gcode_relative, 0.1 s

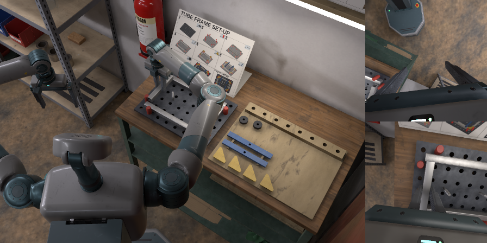R 730 -172 82, 0 0 -100, -59 -81 0, 25. L 525 237 237, 0 0 -100, 0 100 0, 128. Base. Camera -451 -288 1510, 57 1 -82, -2 -100 -2

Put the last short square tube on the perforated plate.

T1 G91 G1 X-0.3 Y0.1 Z-2.0 A0.0 B0.0 C0.0 S0.8
